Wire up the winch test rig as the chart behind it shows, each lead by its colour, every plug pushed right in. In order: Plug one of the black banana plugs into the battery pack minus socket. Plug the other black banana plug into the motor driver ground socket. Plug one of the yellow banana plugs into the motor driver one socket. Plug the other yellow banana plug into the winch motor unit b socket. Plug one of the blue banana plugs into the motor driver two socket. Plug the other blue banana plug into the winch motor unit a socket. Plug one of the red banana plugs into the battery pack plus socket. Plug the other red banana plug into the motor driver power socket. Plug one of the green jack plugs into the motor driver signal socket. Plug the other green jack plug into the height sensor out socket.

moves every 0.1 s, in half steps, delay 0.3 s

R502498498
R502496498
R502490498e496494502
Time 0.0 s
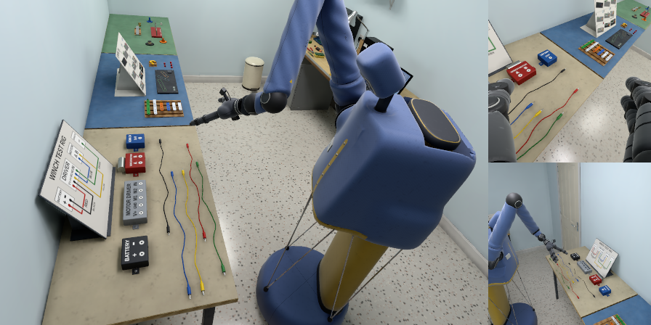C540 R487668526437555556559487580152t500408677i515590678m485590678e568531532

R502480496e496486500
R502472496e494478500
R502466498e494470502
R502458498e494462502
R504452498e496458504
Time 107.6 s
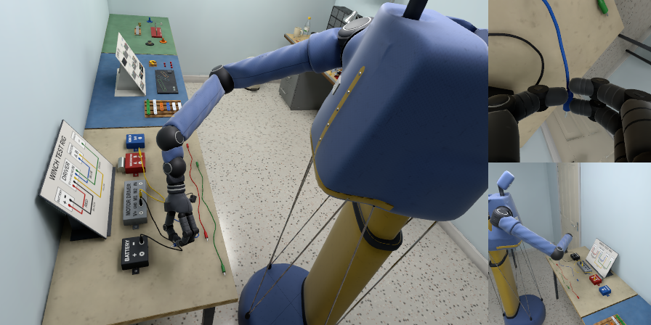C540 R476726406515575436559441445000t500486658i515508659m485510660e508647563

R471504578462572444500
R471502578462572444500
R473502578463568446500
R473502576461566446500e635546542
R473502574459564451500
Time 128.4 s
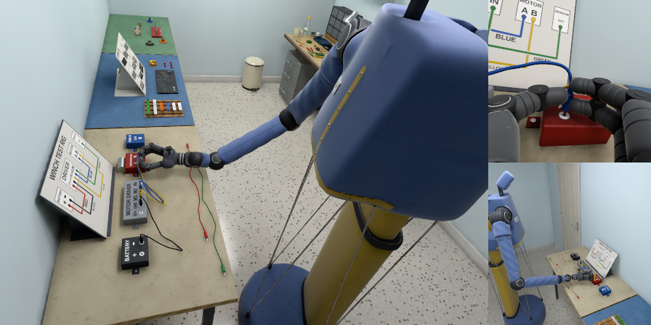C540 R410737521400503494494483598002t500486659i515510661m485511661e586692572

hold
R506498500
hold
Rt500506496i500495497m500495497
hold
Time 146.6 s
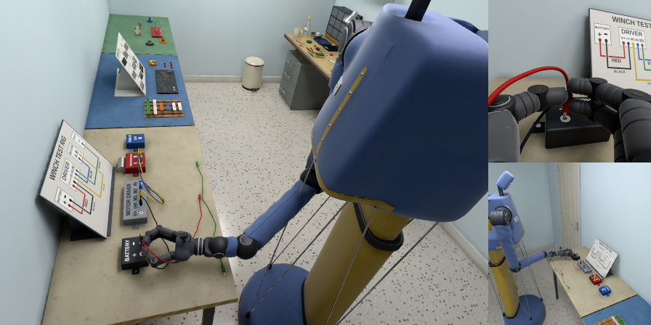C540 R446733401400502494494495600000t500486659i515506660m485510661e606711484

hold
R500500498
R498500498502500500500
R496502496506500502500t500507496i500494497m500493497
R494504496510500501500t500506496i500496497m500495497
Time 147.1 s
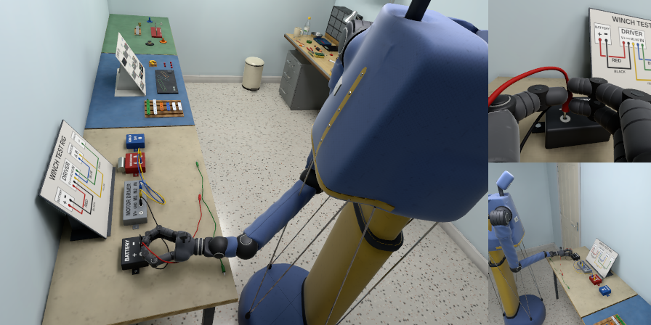C540 R446734401400502494494495600000t500486660i515507661m485510661e606711484

R492504497512500501500
R492504495510500501500
R494504494510500501500t500507496i500494497m500493497
R494504496508500499500
R496502496
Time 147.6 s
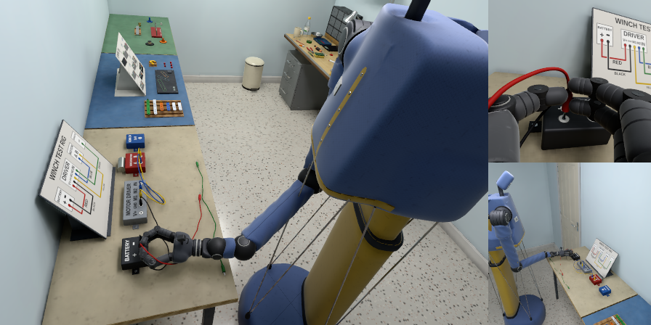C540 R444735401400501494494487599000t500486659i515508661m485510661e603711484

R498502498t500509495i500493496m500492496
R500502498
R498504498i500492495
R498504498t500510494m500491495
R500506498i500491494
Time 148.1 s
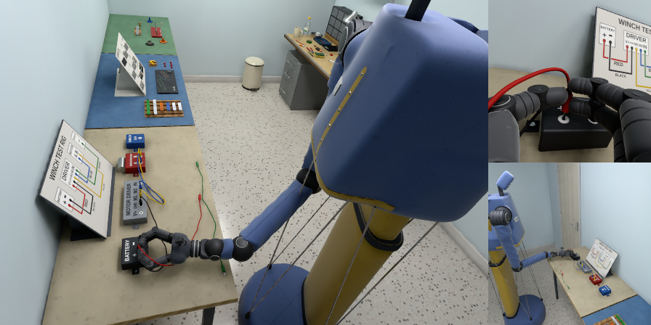C540 R443736400400502494494484598000t500486659i515508662m485510661e602711483

R502508498t500511494
R502508498i500490494m500490495
R500498498t500512493
hold
hold
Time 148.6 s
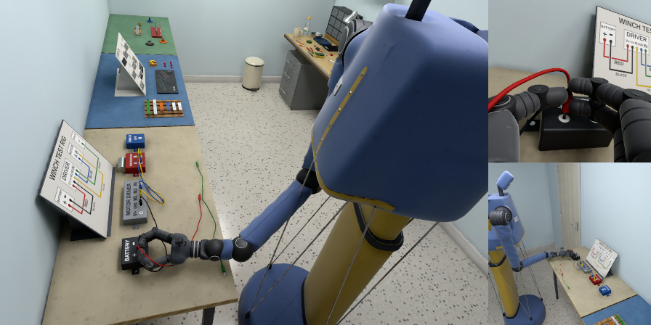C540 R443737400400502494494484599000t500486659i515508661m485510661e601711483

Rt500513492i500489493m500489494
hold
hold
R500500498t500514491i500488492m500488493
R500504498
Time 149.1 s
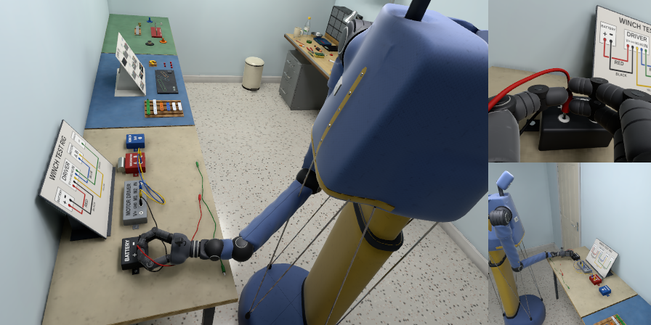C540 R443737400400502494494484598000t500486659i515507661m485510661e602711483

R500508498
R502512498t500515490i500487492m500487493
R502514500
R500498498t500516489i500486491m500486492
hold
hold
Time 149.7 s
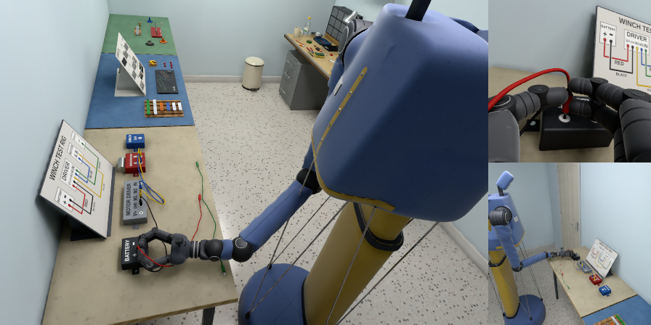C540 R443737400400502494494484599000t500486659i515507661m485510660e601711482

hold
hold
R502500498
R502504498
R502510498
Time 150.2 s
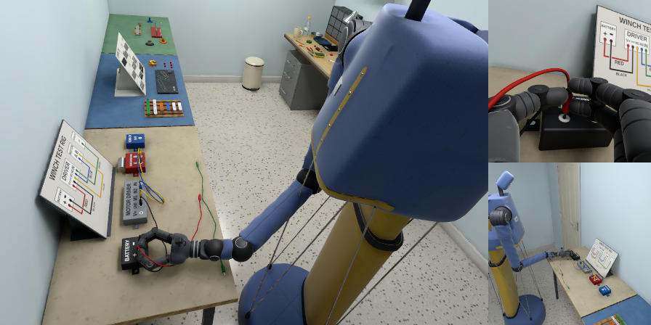C540 R443737400400502494494484598000t500487659i515507661m485510660e602711483

R502514500
R504518500
R504522500
R502524500
R502526500
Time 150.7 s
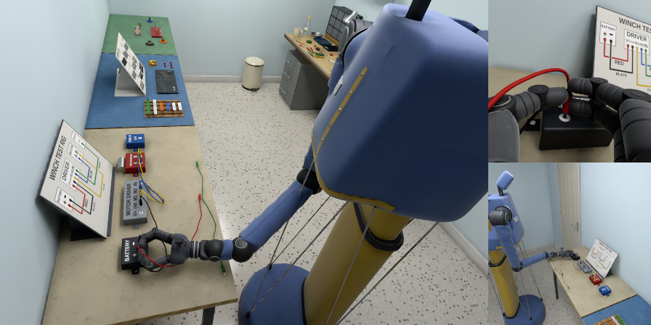C540 R443737400400502494494484599000t500487659i515507661m485510660e602711482

R500530500
hold
hold
hold
hold
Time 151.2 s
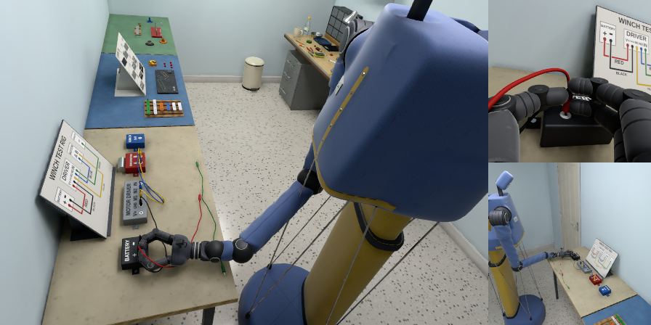C540 R443738400400501494494484599000t500487659i515507660m485510661e602711482

R504528502
R504530504
R504530504
hold
R504530504
R504532504
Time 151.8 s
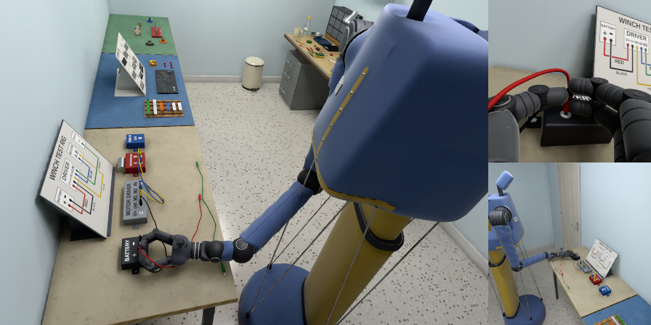C540 R443738400400501494494484599000t500487659i515507660m485510661e602711482

hold
R504532502
hold
hold
R504518502i500487492
R502506502t500509494i500495496m500493495
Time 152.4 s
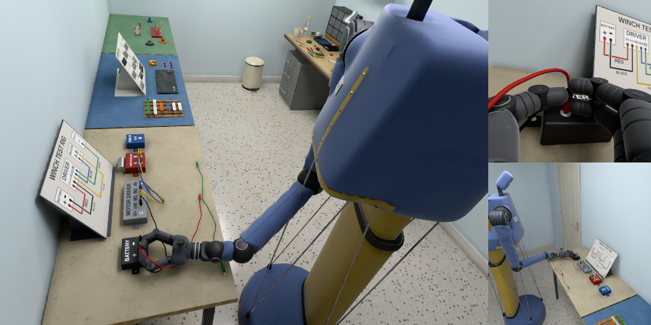C540 R443738400400500494494485599000t500487659i515507660m485510661e602711482

R502502502t500499498i500506499m500503498
Rt500494499i500511500m500508499
R500502500t500493500i500511500m500509500
R498500498t500493501
R496498496t500497500i500503500m500502500
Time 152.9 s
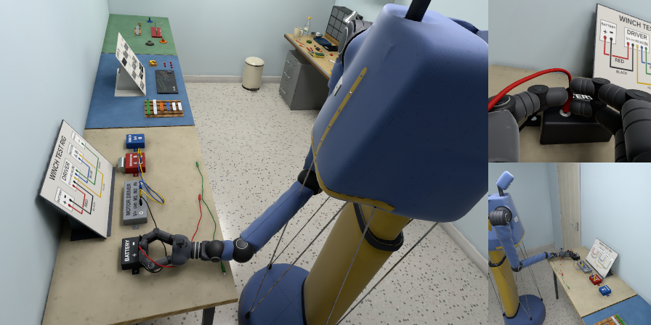C540 R443739400400502494494484599006t500485658i515513660m485513659e603711482

R498498496t500499500i500499500
R498498496t500501500i500499500
hold
hold
hold
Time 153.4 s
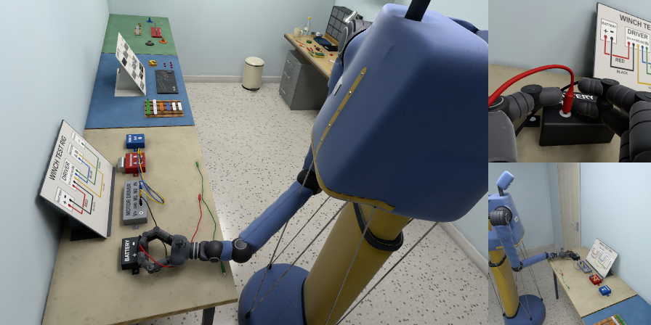C540 R442739400400502494494484599017t500479658i515519660m485519660e602711482

R502498498t500505500i500495500m500495500
R502498496
Ri500495500m500495500
R500496496t500503500i500495500m500495500
Rt500498500i500495500m500501500
Rt500502498i500497498m500497498
R502498496t500509495i500492496m500492496
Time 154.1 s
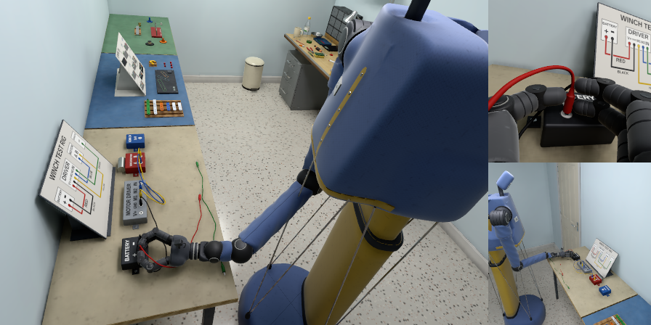C540 R442739400400502494494484599008t500484659i515514660m485514660e602711481

Rt500515492i500488493m500487494
Rt500515491i500487493m500487493
Rm500487493
Rm500486493
Rt500513493
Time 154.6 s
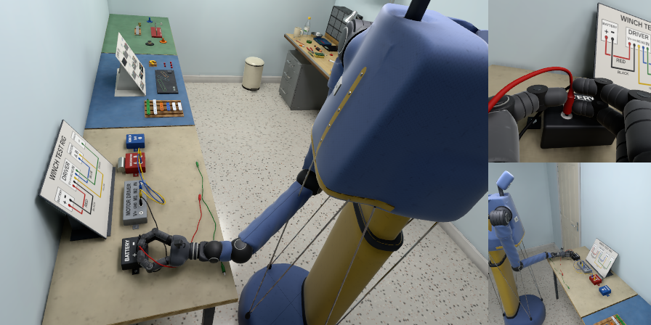C540 R442739400400502494494484599003t500487657i515512660m485513660e602711481

hold
hold
hold
R502502498
R502508498e490500505
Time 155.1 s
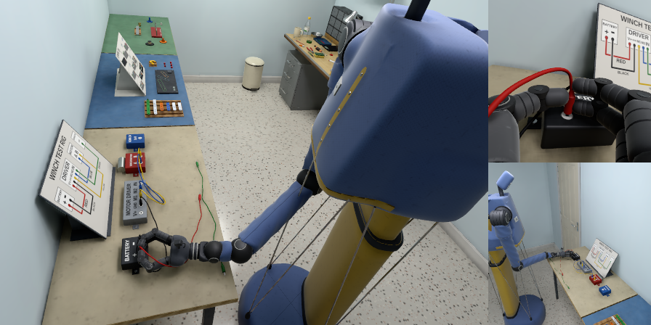C540 R442739400400502494494484599003t500488656i515512660m485513661e602711481

R504512498
R504516498
R504520498
R504524500e494500502
R504524500
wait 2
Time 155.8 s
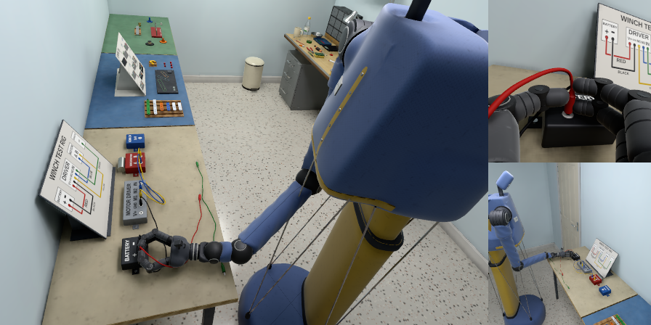C540 R442739399400501494494484599003t500488656i515513660m485514661e600710482

R504510500
R504504500502500500500t500507496i500491495m500490494
R504502498t500499500i500499498m500498497
Rt500493502i500504500m500503499
Rt500493502i500504500m500504499
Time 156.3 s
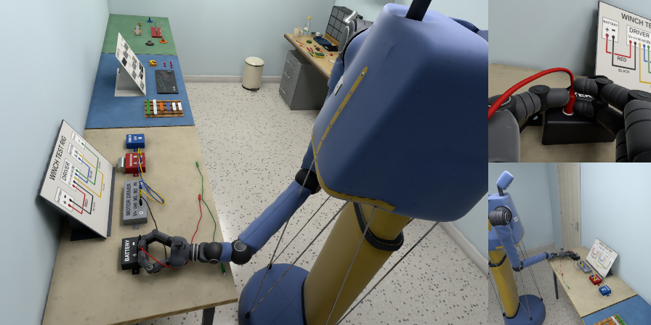C540 R442740400400502494494484599003t500488656i515513660m485514661e600711482

Rt500494502i500503499
R502498498t500498501i500502499m500502499
hold
Ri500500501
R504496500t500496500i500504501m500504501
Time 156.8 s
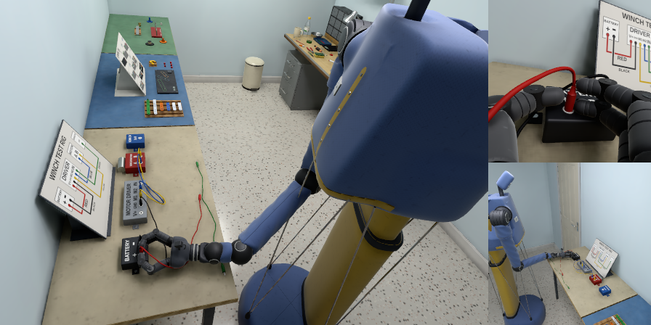C540 R443741399400502494494483598014t500481658i515518660m485518660e600711482

R522482501t500495500i500504500
R544468505500498500500
R567454518496492502500m500502500e552510567
R578448533494482504500e557510607
R565460540490470507500e549504633
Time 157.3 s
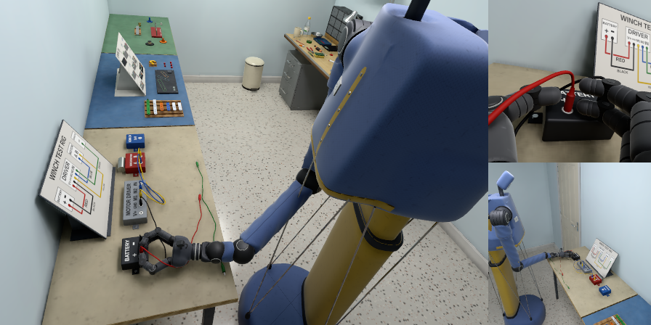C540 R447737400400502493493484598023t500476659i515522660m485521660e604711484

R545474539490460507500
R532482538490456507500
R526486538492454505500
R525490541494452502500
R523490545498450500500
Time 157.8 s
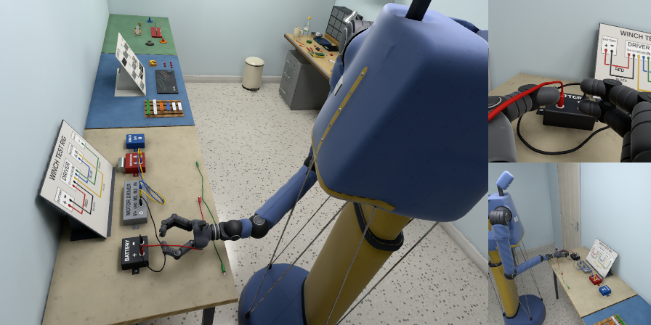C540 R462728409405498468468490594024t500476659i515522660m485523660e613711518

R521492549504448498500
R519492553508446495500e418432668
R518494559511444491500e404416664
R518496563517442489500e394404655
R516498565525444486500e391396637
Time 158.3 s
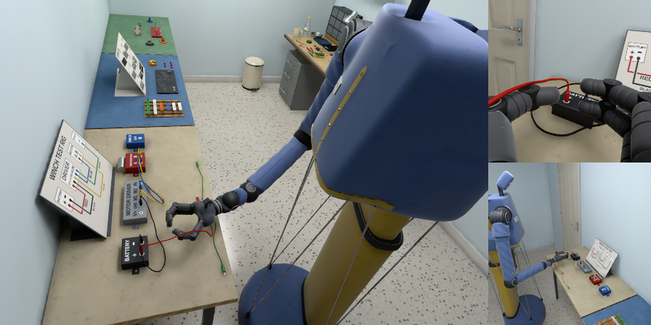C540 R468727420427500432432492573024t500476659i515522660m485523660e601700559

R514498565531448486500
R512496563537452486500
R514496561541454483500
R514496561547458483500
R514498563551464485500
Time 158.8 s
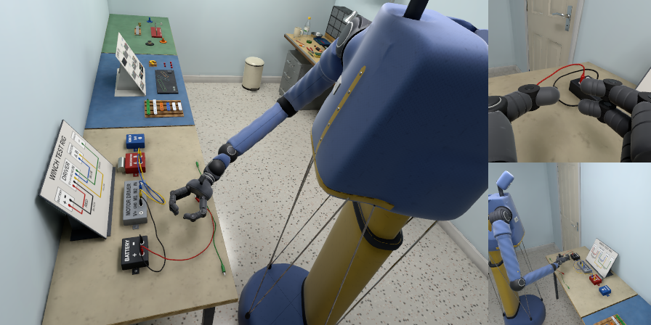C540 R474727436464524410407490534024t500476659i515522660m485523660e577676590

R514496563555468486500
R516498563561474488500e388416511
R514500561563478490500e387422495
R516502559566482492500
R518506559568486494500
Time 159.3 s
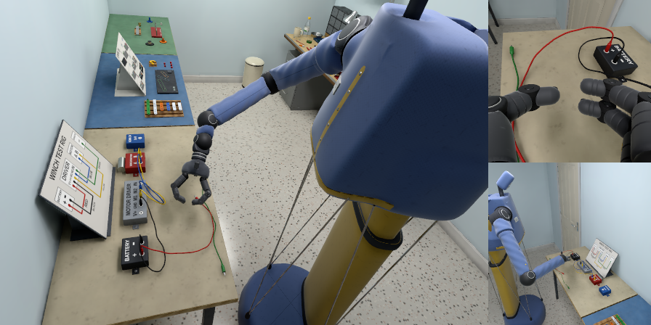C540 R479729453494565424400495503024t500476659i515522660m485523660e552655600

R518512557570490498500
R515516551566492500500
R513518541558496502500
R510520535550498503500e415478431
R510528531546498505500e410460434
